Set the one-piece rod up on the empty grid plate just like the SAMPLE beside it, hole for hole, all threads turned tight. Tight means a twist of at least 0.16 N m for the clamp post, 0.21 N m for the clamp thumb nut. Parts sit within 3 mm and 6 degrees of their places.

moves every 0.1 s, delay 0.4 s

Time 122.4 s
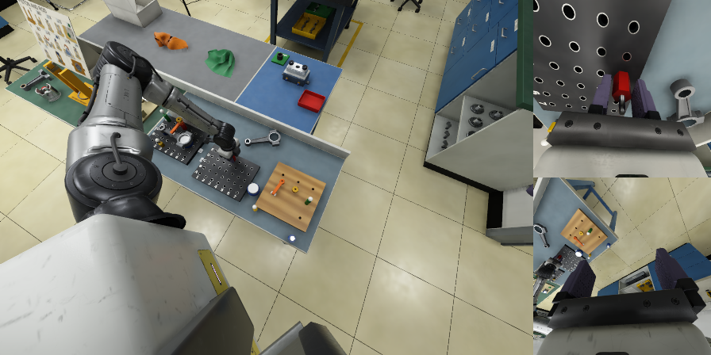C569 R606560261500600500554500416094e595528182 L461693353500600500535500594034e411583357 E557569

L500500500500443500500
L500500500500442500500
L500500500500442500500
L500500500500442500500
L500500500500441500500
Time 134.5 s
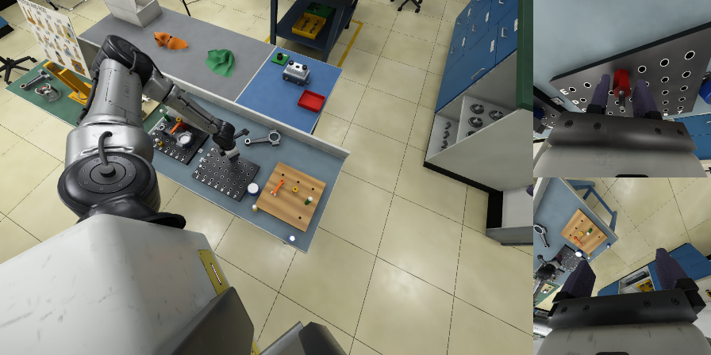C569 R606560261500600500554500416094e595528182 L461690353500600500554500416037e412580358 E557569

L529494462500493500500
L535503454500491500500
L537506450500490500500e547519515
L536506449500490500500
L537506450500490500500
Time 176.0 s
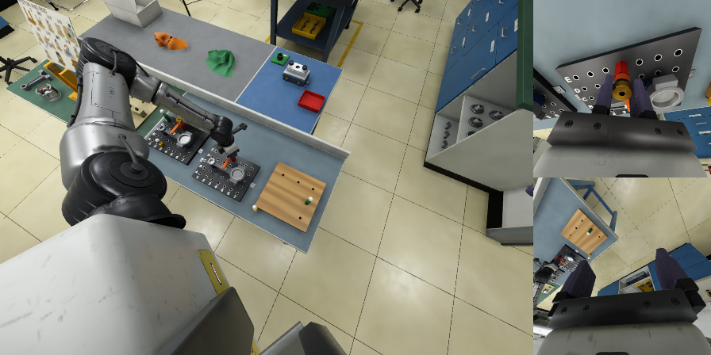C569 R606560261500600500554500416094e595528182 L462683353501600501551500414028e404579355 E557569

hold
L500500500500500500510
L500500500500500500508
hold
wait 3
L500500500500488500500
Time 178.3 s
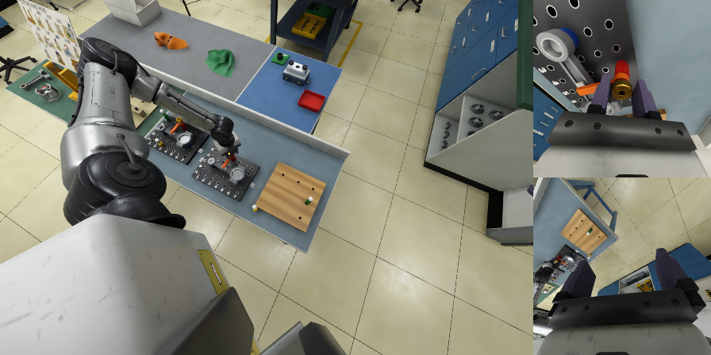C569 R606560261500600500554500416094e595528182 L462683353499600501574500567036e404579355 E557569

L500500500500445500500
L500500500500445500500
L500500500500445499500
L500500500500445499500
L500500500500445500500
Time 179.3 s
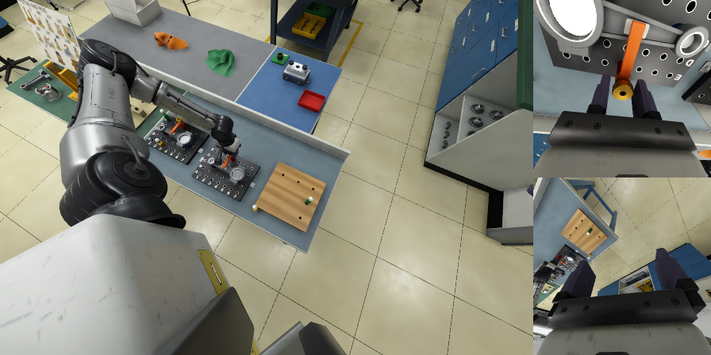C569 R606560261500600500554500416094e595528182 L462683353500600499406500534036e404579354 E557569

L500500500500445500500
L500500500500445500500
L500500500500457500464
L500500500500479500500
hold
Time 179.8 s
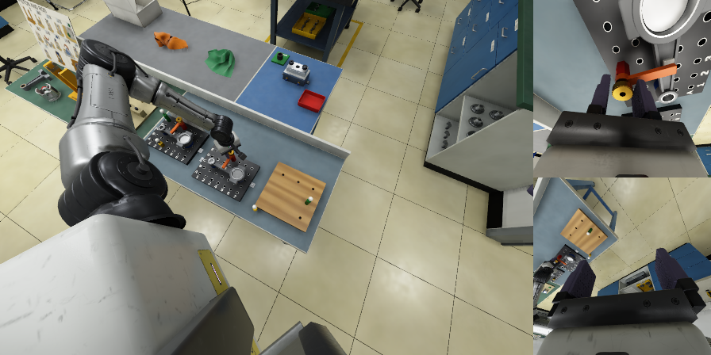C569 R606560261500600500554500416094e595528182 L462683353501600499422500437036e403580354 E557569

hold
hold
hold
L500500500500513500500
L500500500500537500500
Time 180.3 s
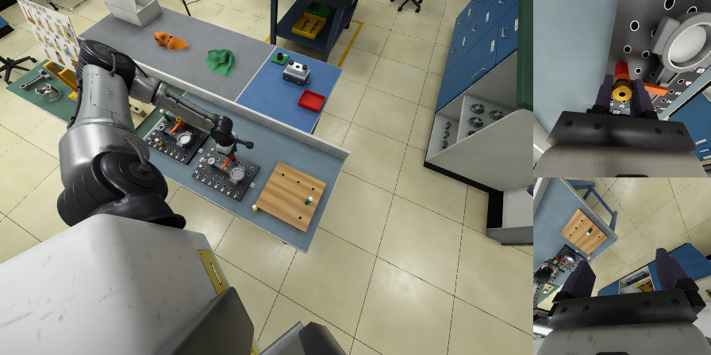C569 R606560261500600500554500416094e595528182 L462683353501600499462500408028e403580354 E557569

L500500500500553500500
L500500500500558500500
L500500501500558500500
L501500501500558500500e503498502
L501500501500559500500
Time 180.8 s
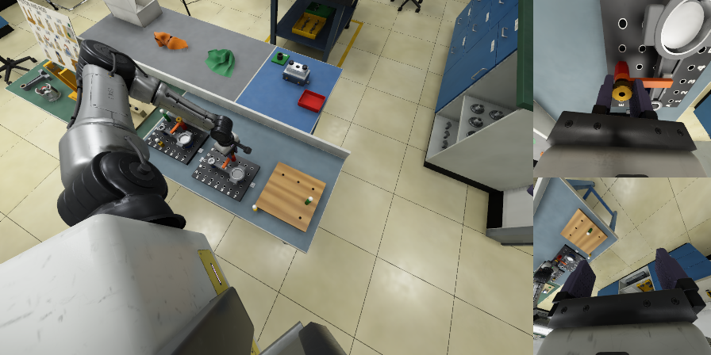C569 R606560261500600500554500416094e595528182 L462683353501600499432500427028e403580354 E557569

L501500501500558500500
L501500501500558500500
L502500501500558500500
L502500501500559500500
L502500501500559500500
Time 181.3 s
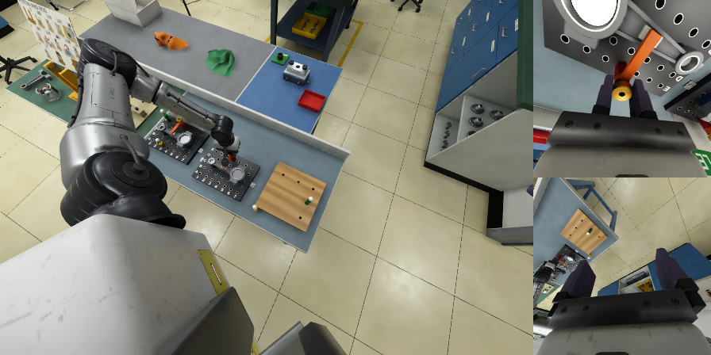C569 R606560261500600500554500416094e595528182 L461683353500600499404500527028e404579355 E557569

L502500500500559500500
L502500500500558500500
L502500500500558500500
L502500500500559500500
L502500499500559500500
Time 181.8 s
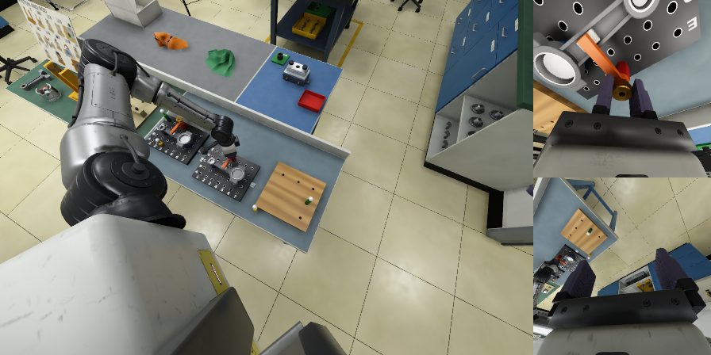C569 R606560261500600500554500416094e595528182 L461683353498600499480500598028e404579355 E557569

L502500499500559500500
L502500499500559500500
L502500499499558500500
L502500499499559500500
L501500498500558500500
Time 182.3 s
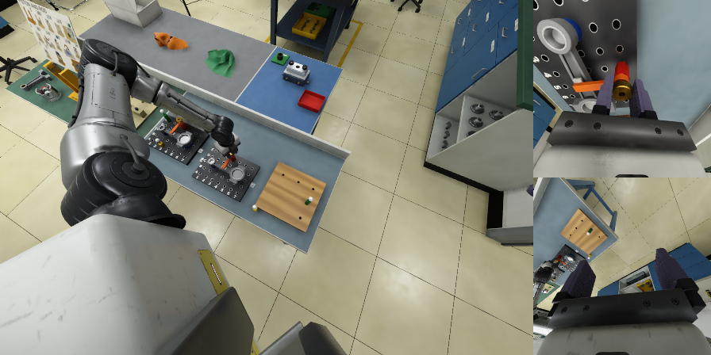C569 R606560262500600500554500416094e595528182 L461683353499600501578500563028e404580355 E557569

L501500498500558500500
L501500499500559500500
L501500499500559500500
L500500499500558500500
L500500499500545500500
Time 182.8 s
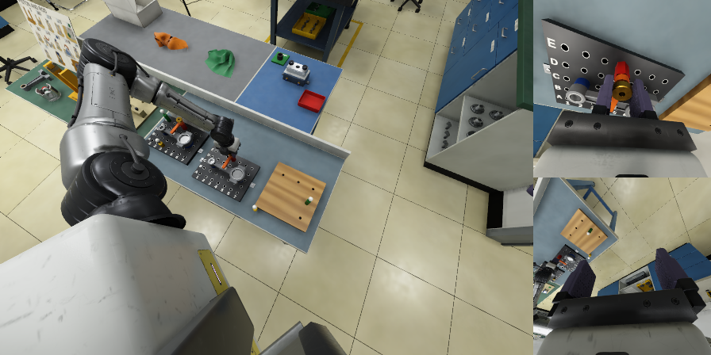C569 R606560262500600500554500416094e595528182 L462684354500600501592500460028e404579355 E557569

L500500499500522500500
L500500499500506500500
hold
hold
L500500499500500500510
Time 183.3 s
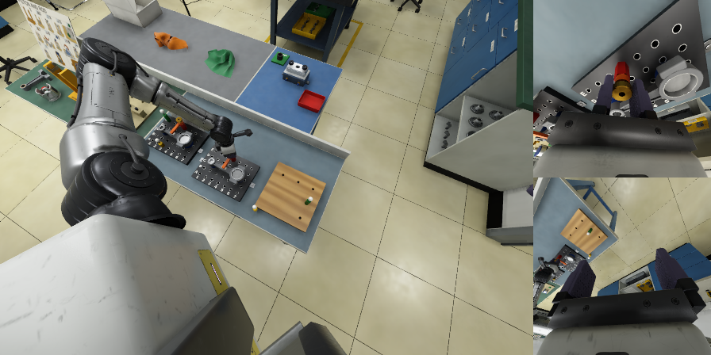C569 R606560261500600500554500416094e595528182 L462684353501600500521500402028e404579354 E557569

L500500499500500500508
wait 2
L500500500
hold
L500500501500487500500
L500500500500464500500
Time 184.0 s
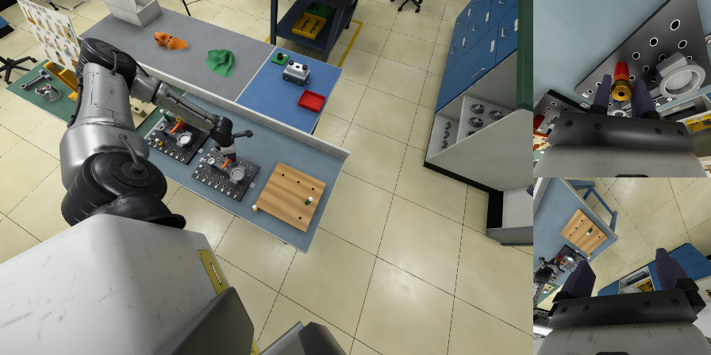C569 R606560261500600500554500416094e595528182 L462684353501600500519500402037e404579354 E557569

L500500500500448500500
L500500500500443500500
L500500500500442500500
L500500500500441500500
L500500500500442500500
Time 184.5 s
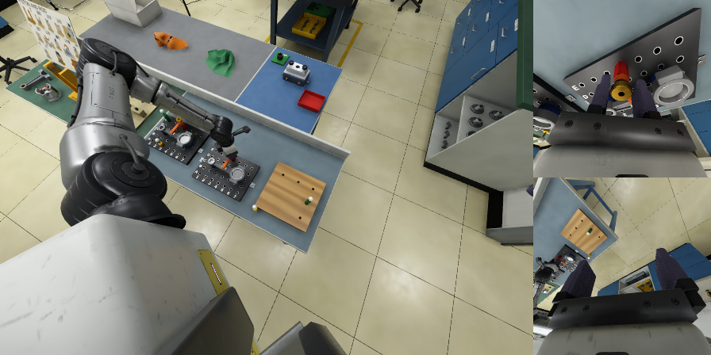C569 R606560261500600500554500416094e595528182 L462684353501600501552500414036e404579354 E557569

L500500500500442500500
L500500500500441500500
L501500500500441500500
L500500499500442500500
L500500500500442500500
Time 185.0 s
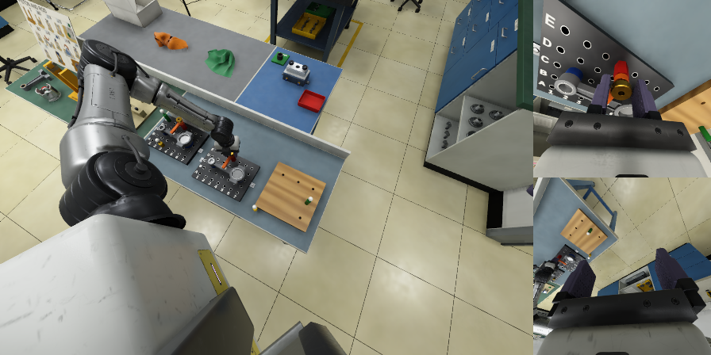C569 R606560261500600500554500416094e595528182 L462684353500600501600500506036e404580354 E557569

L500500500500442500500
L500500500500442500500
L500500500500442500500
L499500500500442500500
L500500501500442500500
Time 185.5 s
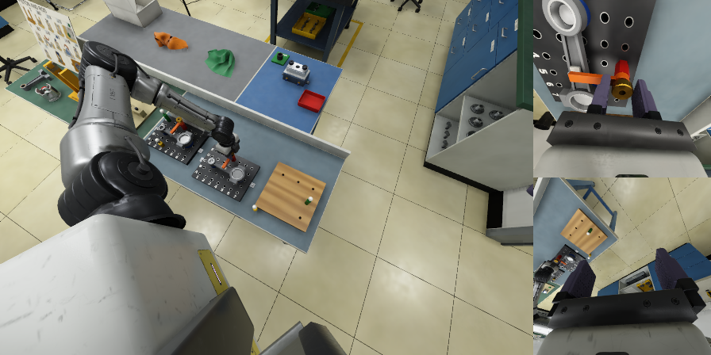C569 R606560261500600500554500416094e595528182 L462684353498600500540500592036e404580354 E557569

L500500501500442500500
L500500500500442500500
L500500500500442500500
L500500500500442500500
L500500500500442500500
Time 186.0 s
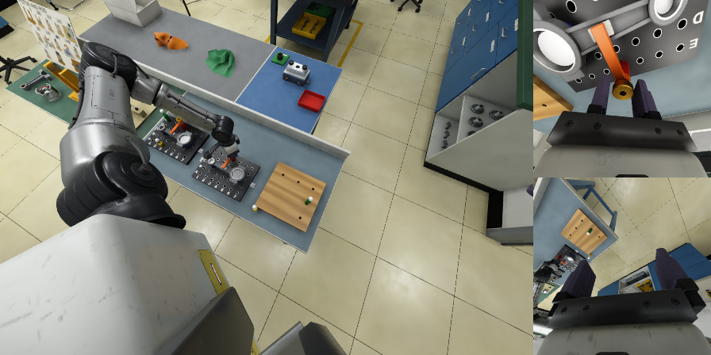C569 R606560261500600500554500416094e595528182 L462684353499600499437500578036e403581354 E557569

L500500500500442500500
L500500500500442500500
L500500500501455500464
L500500500501478500500e502496502
hold
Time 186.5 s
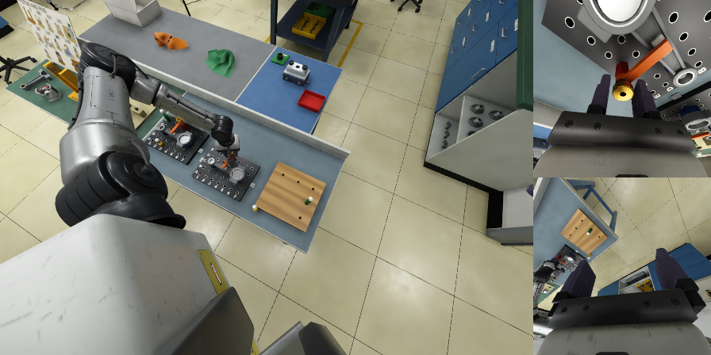C569 R606560261500600500554500416094e595528182 L462684353500600498402500480036e403581354 E557569

hold
L499500499499500500500
hold
hold
hold
